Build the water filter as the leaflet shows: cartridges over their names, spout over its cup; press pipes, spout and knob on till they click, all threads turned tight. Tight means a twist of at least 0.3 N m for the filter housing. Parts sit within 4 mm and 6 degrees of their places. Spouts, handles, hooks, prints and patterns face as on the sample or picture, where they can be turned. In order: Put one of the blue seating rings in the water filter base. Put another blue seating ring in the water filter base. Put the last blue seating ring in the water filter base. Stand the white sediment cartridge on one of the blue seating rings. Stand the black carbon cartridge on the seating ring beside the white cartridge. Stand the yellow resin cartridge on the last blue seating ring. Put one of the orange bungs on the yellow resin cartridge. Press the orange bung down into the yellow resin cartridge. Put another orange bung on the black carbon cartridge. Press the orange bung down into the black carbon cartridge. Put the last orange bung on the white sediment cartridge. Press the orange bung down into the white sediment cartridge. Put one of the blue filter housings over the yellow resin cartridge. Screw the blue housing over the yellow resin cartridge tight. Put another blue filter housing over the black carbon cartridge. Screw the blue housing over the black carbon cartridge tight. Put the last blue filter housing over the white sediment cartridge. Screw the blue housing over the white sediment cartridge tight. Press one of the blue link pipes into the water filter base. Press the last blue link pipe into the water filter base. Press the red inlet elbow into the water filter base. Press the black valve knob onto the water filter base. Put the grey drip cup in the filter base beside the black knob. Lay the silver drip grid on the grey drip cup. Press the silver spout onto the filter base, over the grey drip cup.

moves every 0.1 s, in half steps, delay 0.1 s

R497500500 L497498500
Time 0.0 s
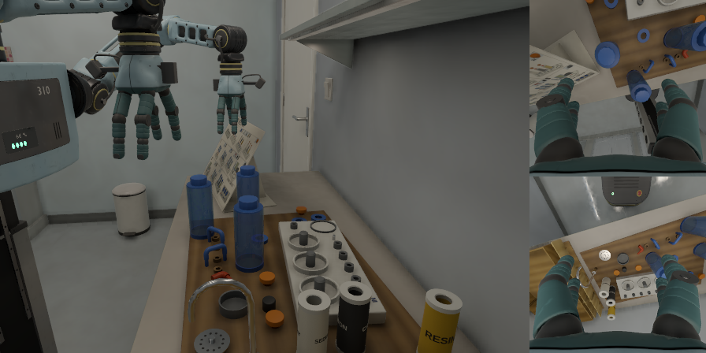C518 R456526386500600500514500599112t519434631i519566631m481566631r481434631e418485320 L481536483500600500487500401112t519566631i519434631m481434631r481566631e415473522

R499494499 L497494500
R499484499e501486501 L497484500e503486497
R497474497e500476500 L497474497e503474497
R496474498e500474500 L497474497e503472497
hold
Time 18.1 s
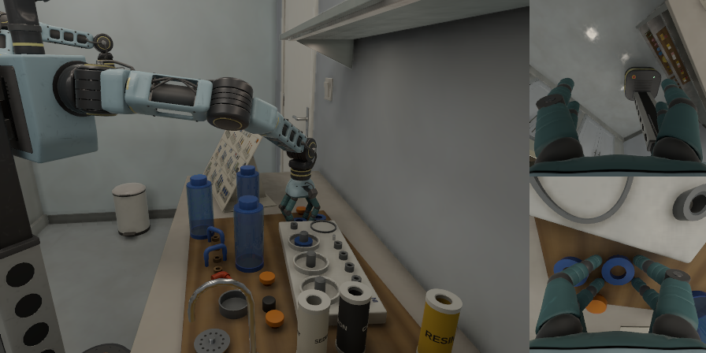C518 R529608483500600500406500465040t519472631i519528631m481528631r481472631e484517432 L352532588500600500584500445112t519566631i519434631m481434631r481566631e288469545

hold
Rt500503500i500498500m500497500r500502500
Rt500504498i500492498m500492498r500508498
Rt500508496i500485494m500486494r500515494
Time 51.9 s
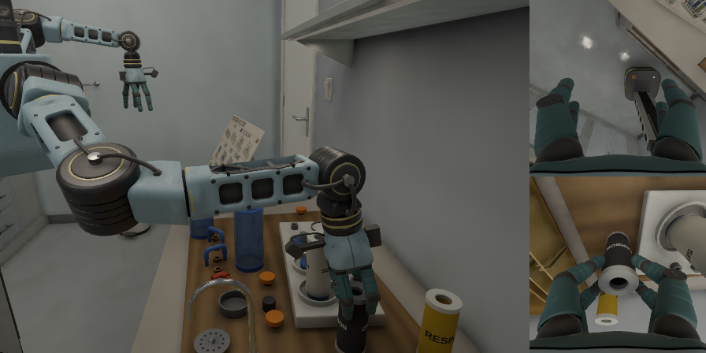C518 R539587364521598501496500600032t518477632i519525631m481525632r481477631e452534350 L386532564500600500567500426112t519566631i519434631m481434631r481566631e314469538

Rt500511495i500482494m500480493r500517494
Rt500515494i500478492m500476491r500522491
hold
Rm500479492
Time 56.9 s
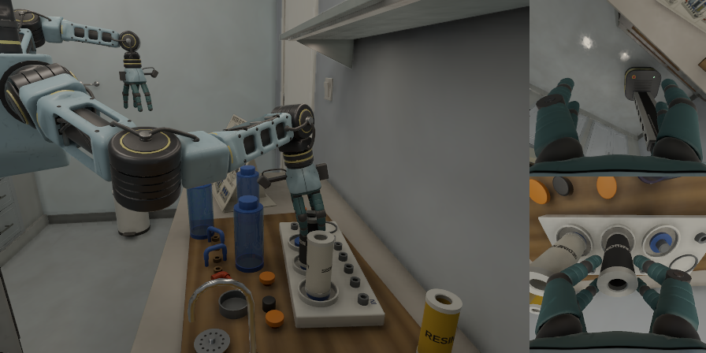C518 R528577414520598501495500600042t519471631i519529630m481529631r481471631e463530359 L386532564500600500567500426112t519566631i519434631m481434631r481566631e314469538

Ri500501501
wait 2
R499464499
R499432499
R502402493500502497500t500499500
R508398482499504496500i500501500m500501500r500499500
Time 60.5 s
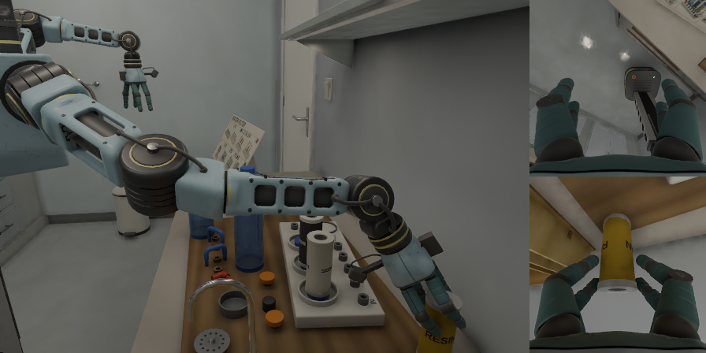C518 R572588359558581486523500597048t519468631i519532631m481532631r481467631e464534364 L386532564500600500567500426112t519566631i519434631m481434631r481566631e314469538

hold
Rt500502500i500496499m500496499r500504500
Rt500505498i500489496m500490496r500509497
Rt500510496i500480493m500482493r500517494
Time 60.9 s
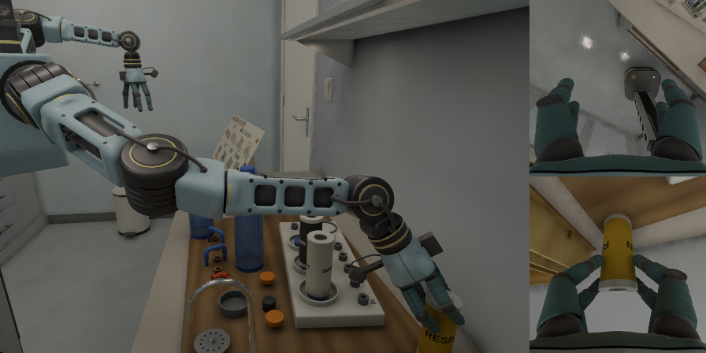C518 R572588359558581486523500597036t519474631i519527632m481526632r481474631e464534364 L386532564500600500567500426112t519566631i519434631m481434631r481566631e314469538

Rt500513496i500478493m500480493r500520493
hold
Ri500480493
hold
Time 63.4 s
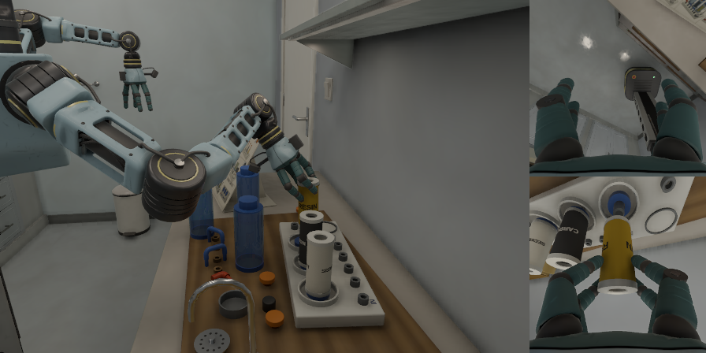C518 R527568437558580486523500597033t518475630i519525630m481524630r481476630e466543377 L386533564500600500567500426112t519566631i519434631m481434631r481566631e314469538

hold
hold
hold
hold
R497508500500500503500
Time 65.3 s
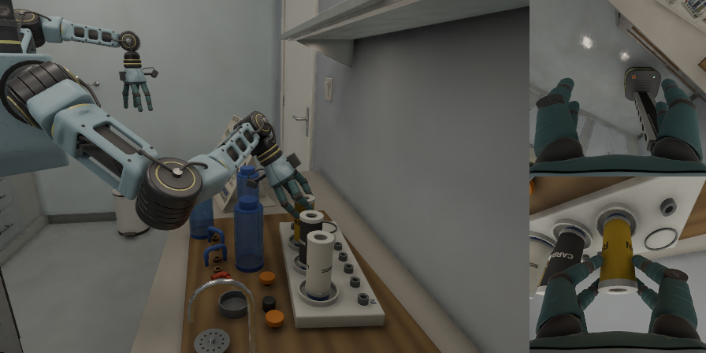C518 R526578438556582487523500597037t519473630i519526631m481526631r481474631e464546377 L386532564500600500567500426112t519566631i519434631m481434631r481566631e314469538

R499500499
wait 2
Ri500502500m500502500r500498500
Rt500499501
hold
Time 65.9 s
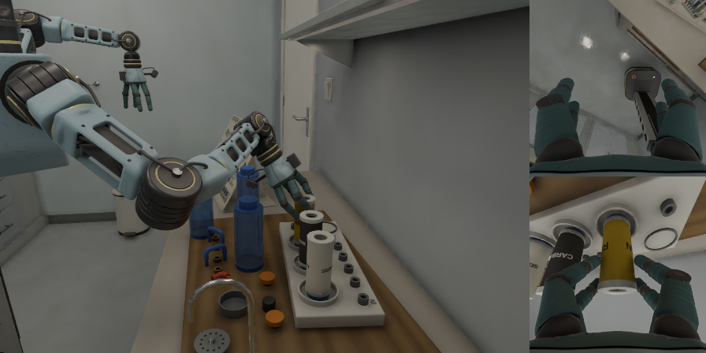C518 R526578438556582487523500597044t519470630i519530631m481530631r481470631e464546377 L386532564500600500567500426112t519566631i519434631m481434631r481566631e314469538

Rm500502500
Rt500499500i500501500r500499500
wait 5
R497500497
hold
hold
hold
R499470499
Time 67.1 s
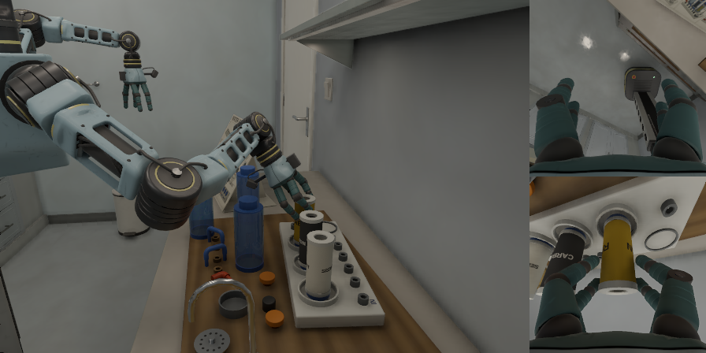C518 R526578438556582487523500597047t519468631i519531631m481531631r481469631e464546377 L386532564500600500567500426112t519566631i519434631m481434631r481566631e314469538

R494442500
R477426508499494501500
R457434524500486503500t500501500i500499500m500499500r500501500
R455468561501472504500i500500501r500500501
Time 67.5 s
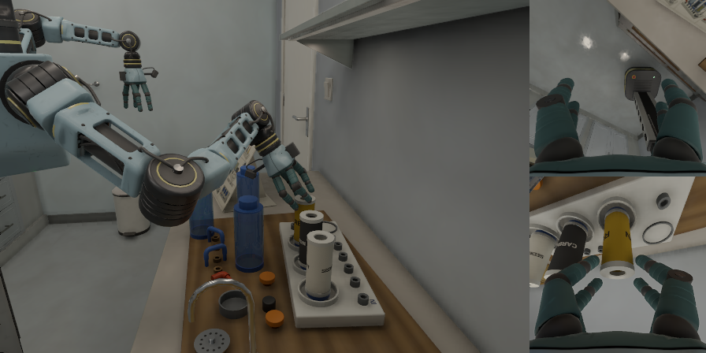C518 R525570439556582488521500598047t519468631i519531631m481531631r481469631e465545377 L386532564500600500567500426112t519566631i519434631m481434631r481566631e314469538

R469502599501460504500i500499500r500501500
R498530630501450504500r500500501
R523544642503444503500t500501500i500498500r500501500
R536554644504440499500i500499500
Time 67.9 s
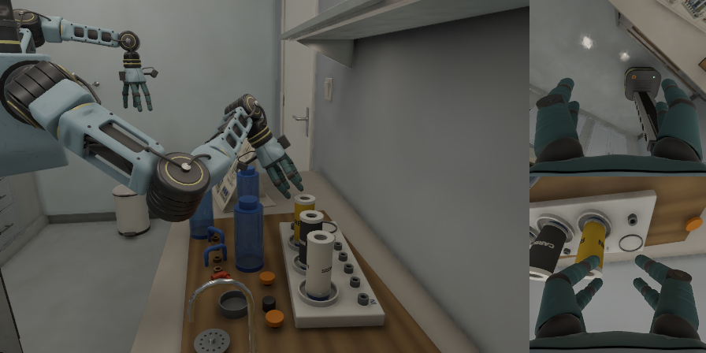C518 R521570454555584500500500600045t519469631i519530631m481531631r481469631e466546383 L386532564500600500567500426112t519566631i519434631m481434631r481566631e314469538

R538560642506438495500r500501500
R539570636506436492500
R537574634506438489500i500499500r500501500
R539570639508438485500i500501500
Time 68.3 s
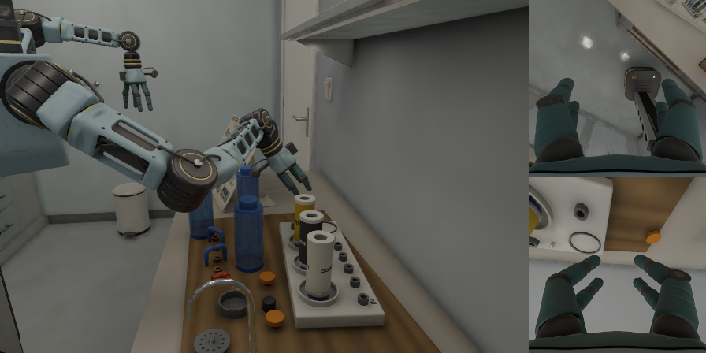C518 R528580477552583519468499595044t519470631i519530631m481531631r481470631e467547396 L386532564500600500567500426112t519566631i519434631m481434631r481566631e314469538

R538562642508440482500i500501500
R530560612506452483500i500501500
R518560573505468487500
R507546534
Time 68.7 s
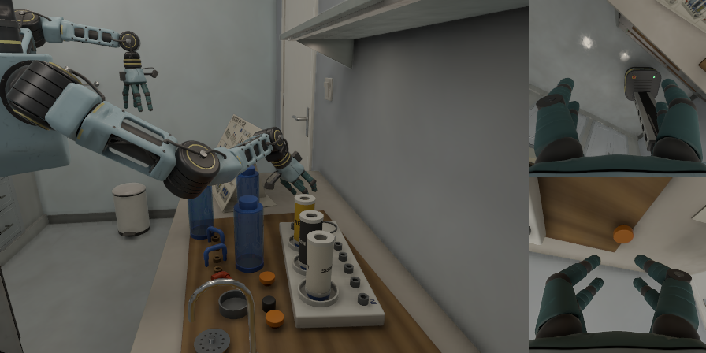C518 R533591498550578537441500581044t519470631i519530631m481531631r481471631e465547411 L386533564500600500567500426112t519566631i519434631m481434631r481566631e314469538

hold
hold
hold
hold
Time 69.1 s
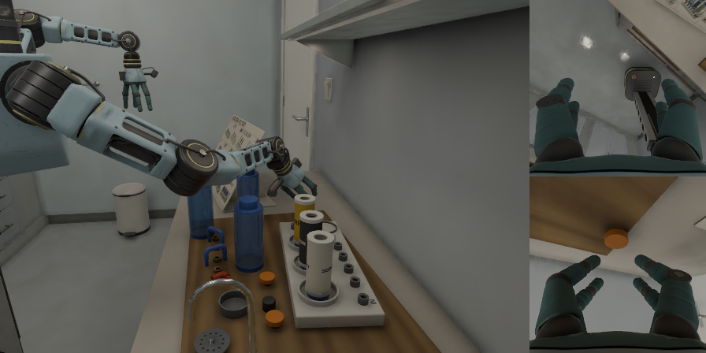C518 R534596501550577540437500578044t519470631i519530631m481531631r481471631e464547416 L386532564500600500567500426112t519566631i519434631m481434631r481566631e314469538

hold
R500516497
R500532494
R500544494501500499500
R499542496
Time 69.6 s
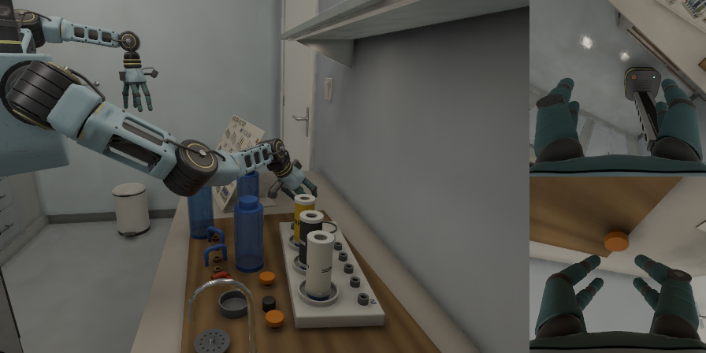C518 R534598501550577540437500578044t519470631i519530631m481531631r481471631e464547416 L386532564500600500567500426112t519566631i519434631m481434631r481566631e314469538

R499530499
hold
hold
R499500496t500506500i500494500m500495500r500506500
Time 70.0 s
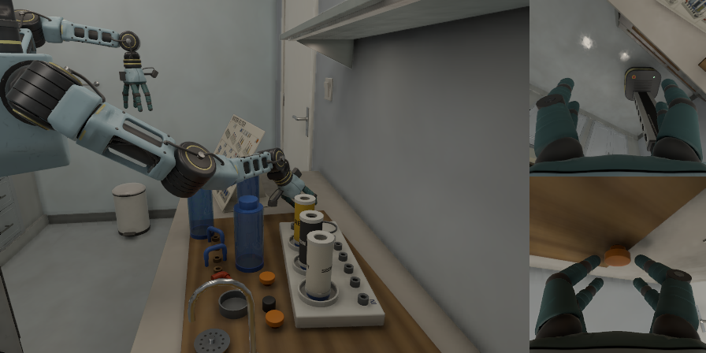C518 R534603501550576540437500578044t519470631i519530631m481531631r481471631e462548417 L386532564500600500567500426112t519566631i519434631m481434631r481566631e314469538

Rt500512500i500488500m500489500r500512500
Rt500512500i500488500m500489500r500512500
Rt500505500i500493500m500489500r500505500
Rt500499500i500500499m500496501r500505500
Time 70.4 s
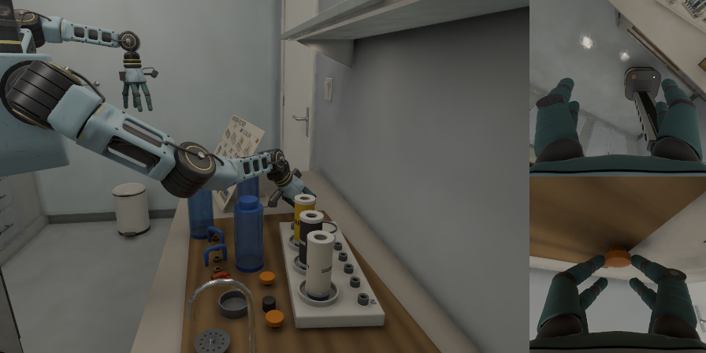C518 R534604501550576540437500578030t519478631i519524632m481523631r481479631e462549417 L386532564500600500567500426112t519566631i519434631m481434631r481566631e314469538

R499500499i500500499m500496500
Rt500505499i500493498m500498499r500505499
Rt500511497i500485496m500490496r500511496
Rt500516495i500478493m500484493r500517492
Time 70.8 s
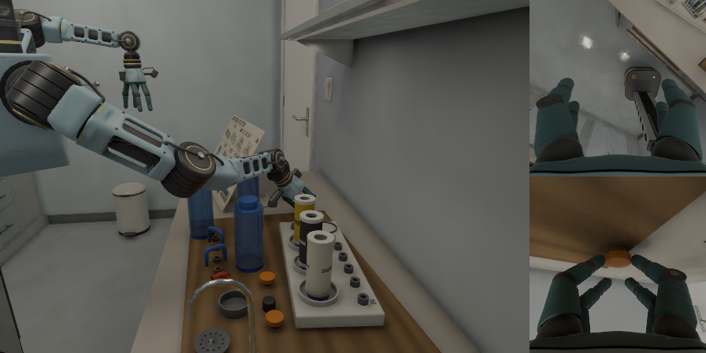C518 R534604501550576540437500578031t519477631i519525631m481517631r481484631e462549417 L386532564500600500567500426112t519566631i519434631m481434631r481566631e314469538

Ri500477493m500485494r500515493
Rt500515495i500477492
hold
hold
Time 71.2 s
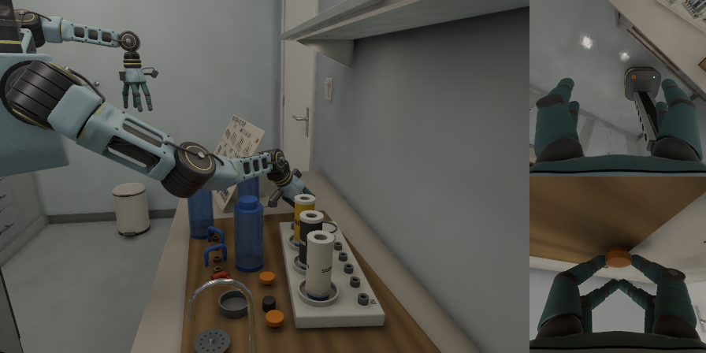C518 R534604501550576540437500578028t519479631i519523631m481507627r481495626e462549417 L386532564500600500567500426112t519566631i519434631m481434631r481566631e314469538

R496468484
R496438466500502500500
R496414425
R492408388500504500500
R491402369500504500500
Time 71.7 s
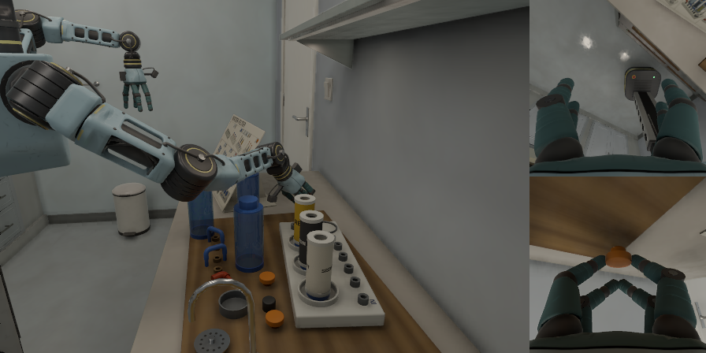C518 R534597497551576540438500578028t519479631i519523631m481507627r481495626e464549410 L386533564500600500567500426112t519566631i519434631m481434631r481566631e314469538

R488398369500504500500
R488394372500504500500
R488396372499504501500
R488400369499504501500
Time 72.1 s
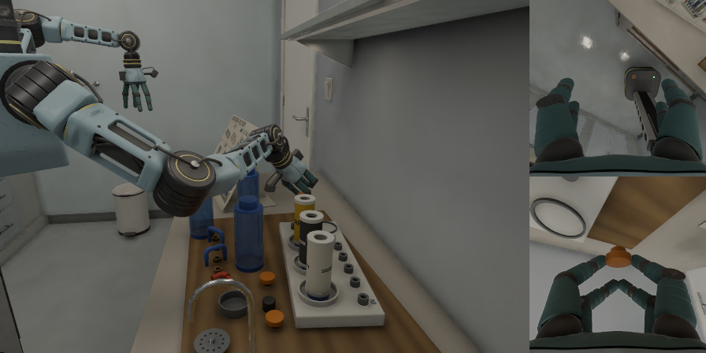C518 R533581477552576539440500580028t519479631i519523631m481507627r481495626e467546389 L386532564500600500567500426112t519566631i519434631m481434631r481566631e314469538

R488402367499504501500
R489400355
R487404351499504501500
R488446378
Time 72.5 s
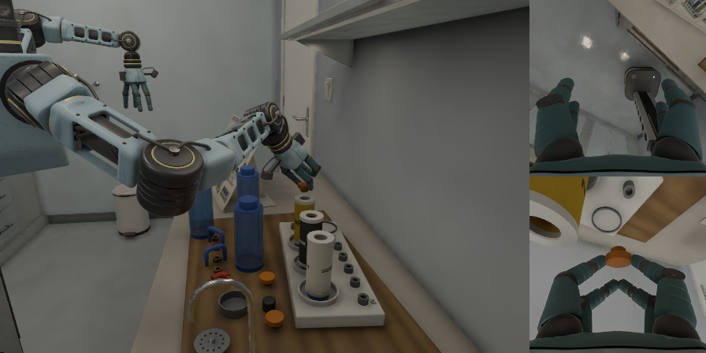C518 R531566456553576538442500582028t519479631i519523631m481507627r481495626e466535368 L386532564500600500567500426112t519566631i519434631m481434631r481566631e314469538

R488496419
R492522459
hold
hold
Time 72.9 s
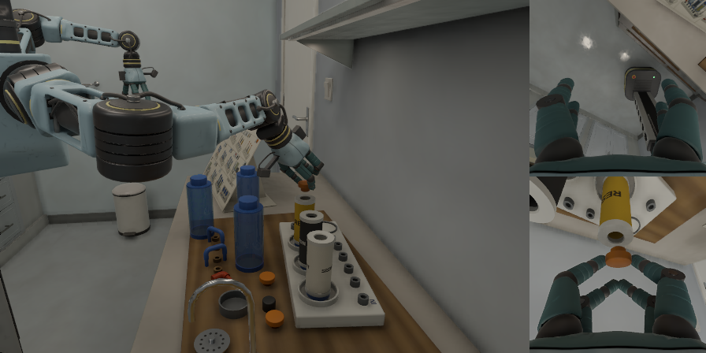C518 R530561440553576537443500582028t519479631i519523631m481507627r481495626e462518354 L386532563500600500567500426112t519566631i519434631m481434631r481566631e314469538

hold
R496498496
hold
hold
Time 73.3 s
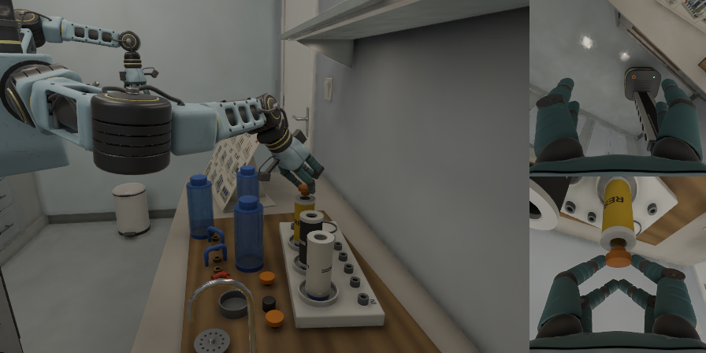C518 R530562439553577537443500582028t519479631i519523631m481507627r481495626e461516353 L386532564500600500567500426112t519566631i519434631m481434631r481566631e314469538

hold
R497506497501500499500
R496514496503500497500
R494520497
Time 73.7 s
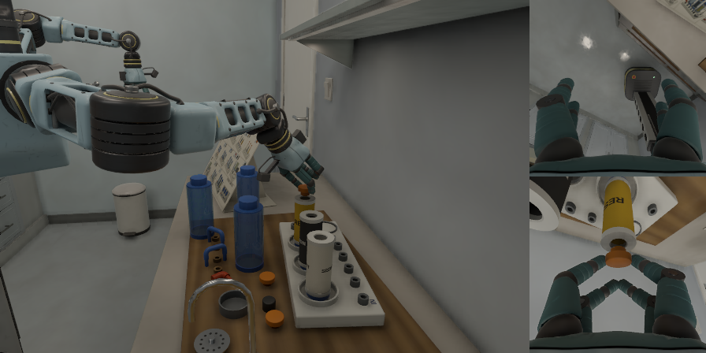C518 R530563439553576537443500582028t519479631i519523631m481507627r481495626e461516353 L386532564500600500567500426112t519566631i519434631m481434631r481566631e314469538

R494520497503500497500
R496514498
hold
hold
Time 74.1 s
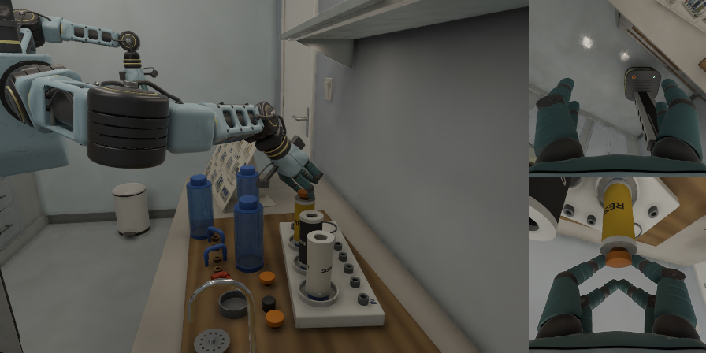C518 R529565439554575538443500582028t519479631i519523631m481507627r481495626e461514352 L386532564500600500567500426112t519566631i519434631m481434631r481566631e314469538

hold
hold
R499500499
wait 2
R499500499
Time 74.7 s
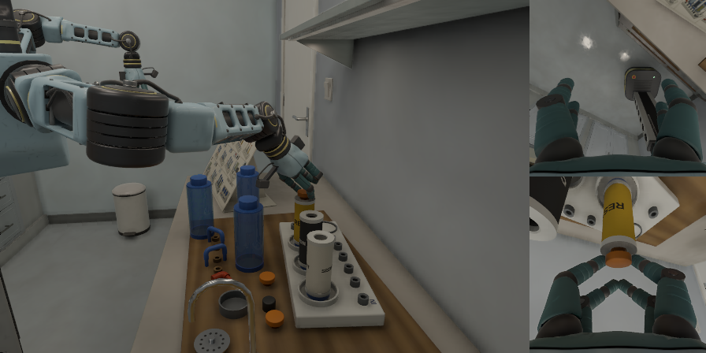C518 R529565439554575538443500582028t518479631i519523631m481507627r481495626e461514352 L386532564500600500567500426112t519566631i519434631m481434631r481566631e314469538

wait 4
Rt500510497i500483495m500496498r500504498
R499502499t500503499i500495499m500500499r500500499
R499504499t500499500i500501500m500502500r500498500
Rt500496500i500503500m500504500r500496500
Rt500495500i500505500m500507501r500493501
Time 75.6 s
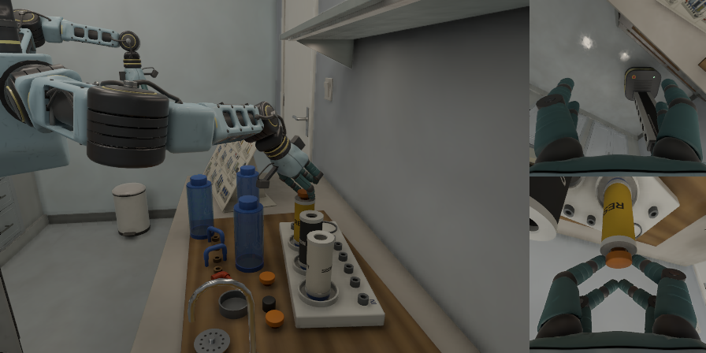C518 R529566439554575538443500582031t518478631i519525632m481508627r481493626e461514352 L386532564500600500567500426112t519566631i519434631m481434631r481566631e314469538

Rt500491500i500508499m500516503r500483503
Rt500495500m500516504r500482504
Ri500501499m500513503r500485503
Ri500498500m500508502r500491502
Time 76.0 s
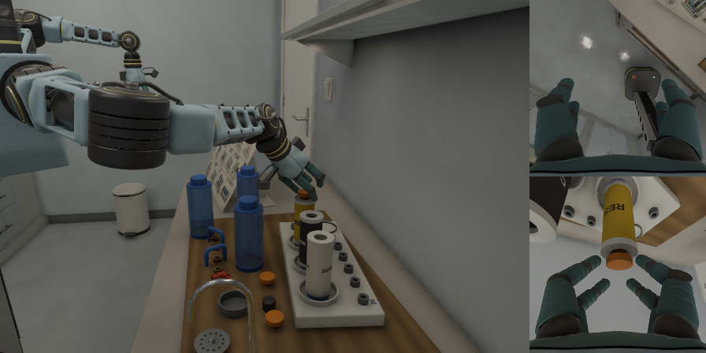C518 R529566439554575538443500582045t518470631i519532631m481522630r481478629e461515352 L386532564500600500567500426112t519566631i519434631m481434631r481566631e314469538

Ri500497500r500495501
Rm500503501
Rm500502500
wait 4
R496480498
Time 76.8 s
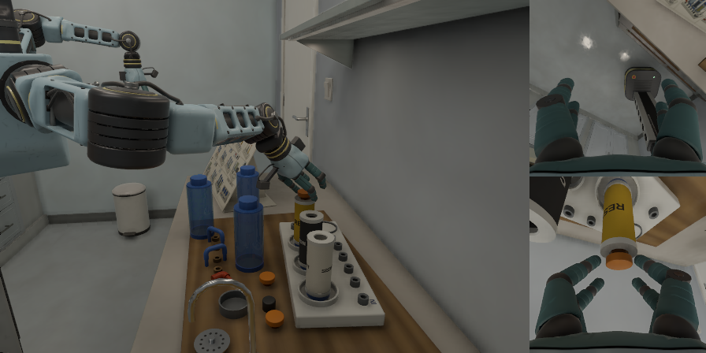C518 R529566439554575538443500582043t518471631i519530631m481529631r481472631e461515352 L386532564500600500567500426112t519566631i519434631m481434631r481566631e314469538

R496462498
R496460498t500504499i500494499m500494499r500506499
R497470500t500502500i500497500m500498500r500501500
Rt500505499i500493499m500493499r500507499
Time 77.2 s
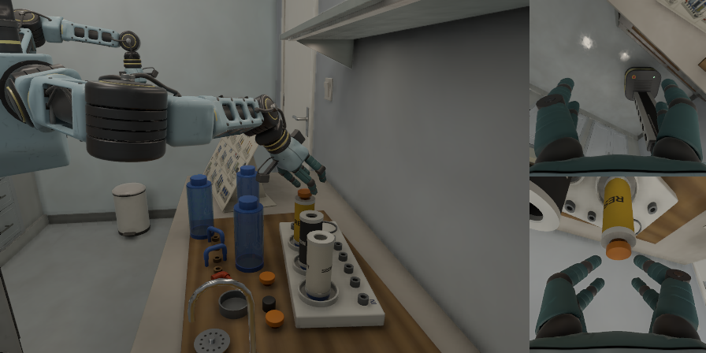C518 R529562439554575538443500582039t518472631i519528631m481527631r481474631e461512352 L386532564500600500567500426112t519566631i519434631m481434631r481566631e314469538

Rt500500501i500500501m500501501r500499501
hold
Rt500499501i500501501m500501501r500499501
Rt500504499i500494499m500494499r500506499
Rt500505500i500495500m500495500r500504500
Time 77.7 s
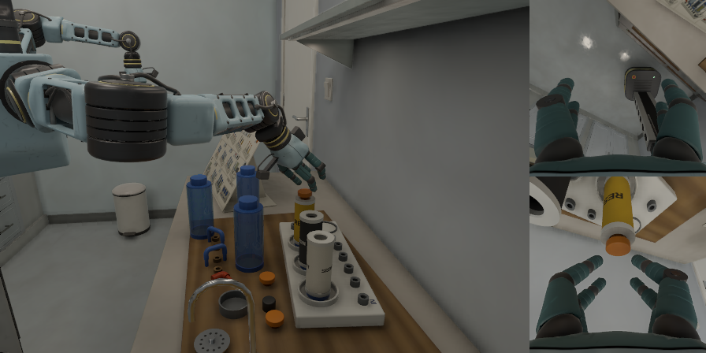C518 R529560439554575538443500582037t518473631i519526631m481526631r481474631e461512352 L386532564500600500567500426112t519566631i519434631m481434631r481566631e314469538

Rt500504499i500494499m500494499r500506499
Rt500502500i500499500m500499500r500501500
Rt500504499i500493498m500493498r500507498
Rt500503500i500498500m500498500r500502500
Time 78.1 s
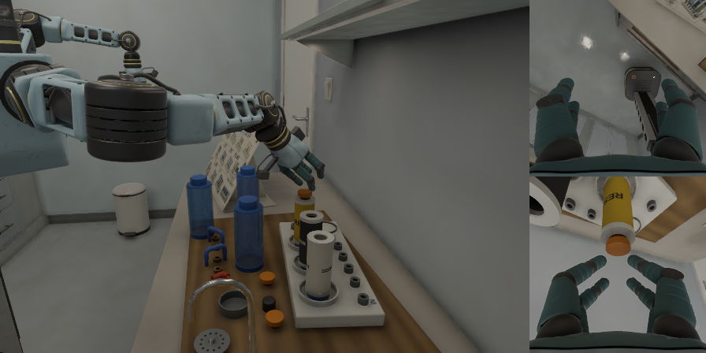C518 R529560439554575538443500582027t518478631i519521631m481521631r481480631e461512352 L386532564500600500567500426112t519566631i519434631m481434631r481566631e314469538

Ri500495499m500496499r500504499
Rt500501501i500501501m500501501r500499501
Rt500503499i500495499m500495499r500505499
Rt500503500i500499501m500499501r500501501
Rt500503499i500496499m500496499r500504499
Rt500501501i500501501m500500501r500500501
Rt500503499i500494498m500494498r500506498
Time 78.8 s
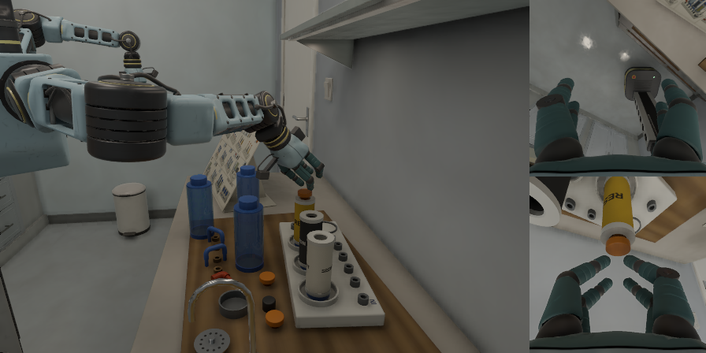C518 R529560439554575538443500582015t518484630i519515630m481515630r481485630e461512352 L386532564500600500567500426112t519566631i519434631m481434631r481566631e314469538

Rt500503501i500498501m500498501r500502501
Rt500502500i500497500m500498500r500502500
R497498500t500505498i500492497m500492497r500508497
Rt500502500i500498500m500498500r500502500
Rt500505499i500493498m500493498r500507498
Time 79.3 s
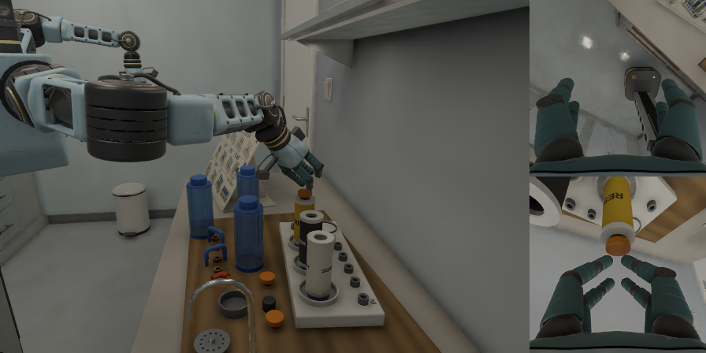C518 R529560439554575538443500582008t518487630i519511630m481512630r481488630e461512352 L386532564500600500567500426112t519566631i519434631m481434631r481566631e314469538

Rt500498501i500502501m500502501r500497501
Rt500503499i500494498m500494498r500505498
Rt500499500i500501501m500501501r500499501
Rt500505498i500494498m500494498r500507498
Rt500509497i500489495m500488495r500512495
Rt500510496i500487493m500486493r500515493
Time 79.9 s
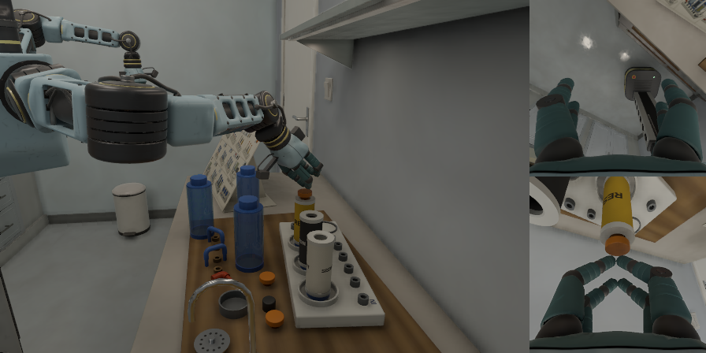C518 R529560439554575538443500582000t518490629i519506629m481507629r481493629e461513352 L386532564500600500567500426112t519566631i519434631m481434631r481566631e314469538

Rt500497502i500503502m500502502r500498502
Rt500498501i500500501m500500501r500500501
Rt500500502i500501503m500500502r500500502
R499500499t500503501i500499502m500497501r500503501
Ri500498501
R499502499t500505500i500498500
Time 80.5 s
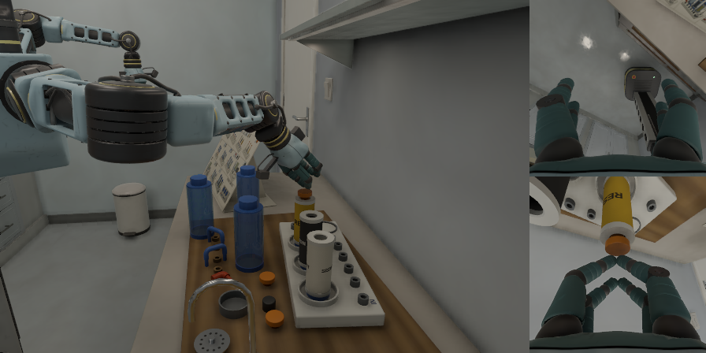C518 R529560439554575538443500582000t518491631i519506631m481507631r481493631e461513352 L386532564500600500567500426112t519566631i519434631m481434631r481566631e314469538

R497510500t500505498i500492497m500492497r500508497
R497520500i500493497m500493497r500507497
R496528498m500493497r500507497
R496534498t500506498i500490496m500490496r500510496
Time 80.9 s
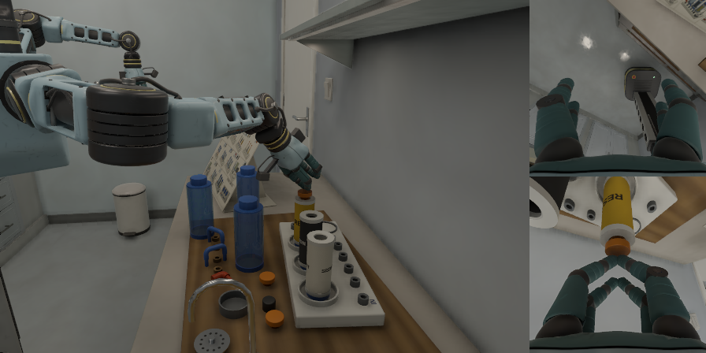C518 R529562439554575538443500582000t518493631i519505631m481506632r481494632e461514352 L386532564500600500567500426112t519566631i519434631m481434631r481566631e314469538

R497532497t501511495i500484492m500483492r500517492
Rt501514493i500480489m500479488r500521488
hold
hold
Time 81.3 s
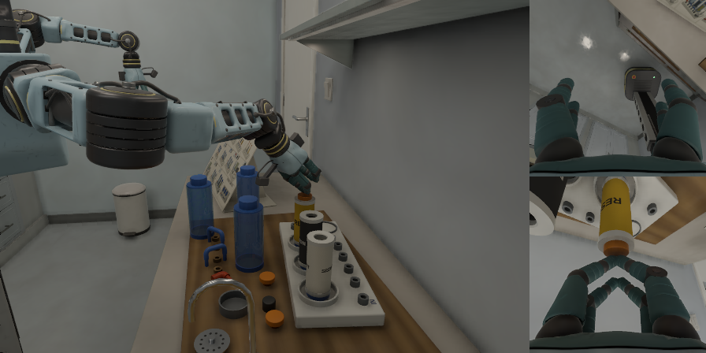C518 R529564440555574538443500582000t518493631i519504631m481505631r481495632e461515353 L386532564500600500567500426112t519566631i519434631m481434631r481566631e314469539

R496494487496496504500
R487480471487490507500t501513494m500480489r500520489
R460498436468472510500t501509495i500487493m500486492r500514492
R430522401453456514500t500501499i500499498m500498497r500503497e467342487
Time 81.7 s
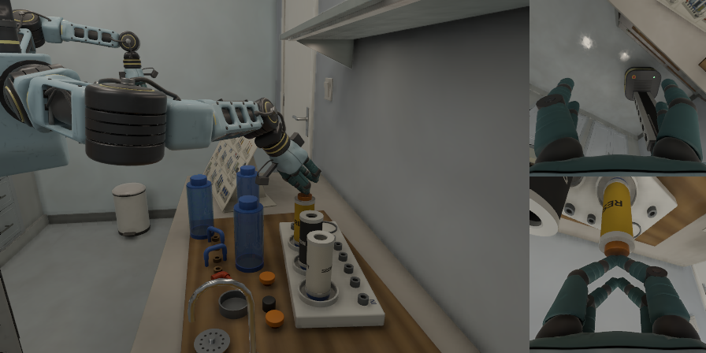C518 R529564438553576537442501581000t518494631i519504631m481505631r481495631e461512352 L386533564500600500567500426112t519566631i519434631m481434631r481566631e314469539

R407540376443442518500t500493500i500509500m500508499r500492499e455344493
R399542367441438522500t500495500i500507500m500506500r500493500
R410556362444434525500t500491501i500511501m500510501r500490501
R426578367446432530500i500507501m500507501
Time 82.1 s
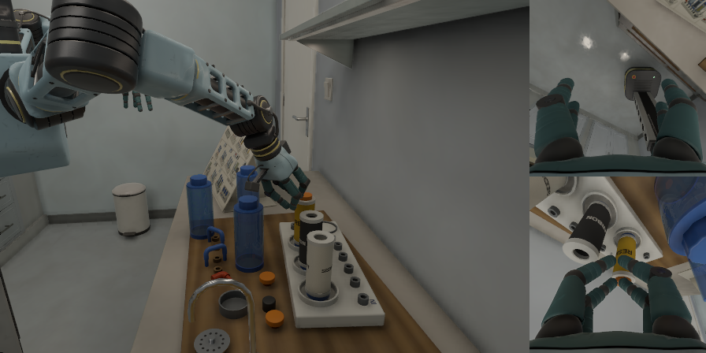C518 R516568422538589527422515560004t519489631i519509630m481510630r481490630e455488350 L386532564500600500567500426112t519566631i519434631m481434631r481566631e314469538

R446612406448422538500t500492500i500508500m500508500r500492500
R461632455450416543500t500495500i500505500
R475632499460430537500t500496500i500505500m500505500r500495500
R485614519475454526500t500498500r500497500
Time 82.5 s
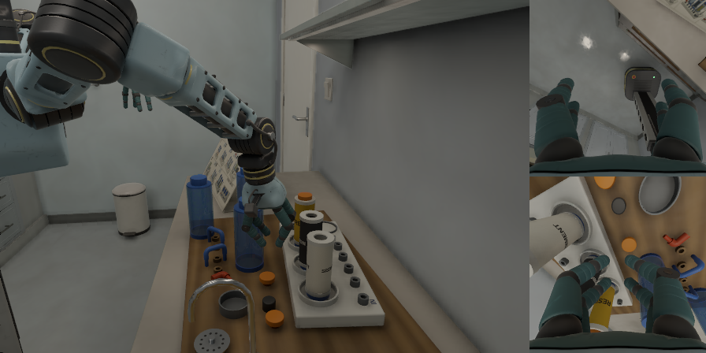C518 R506584405513599510403511520021t519481631i519518631m481518631r481482631e456490350 L386532564500600500567500426112t519566631i519434631m481434631r481566631e314469538

R491574519487478512500
R492538512
hold
hold
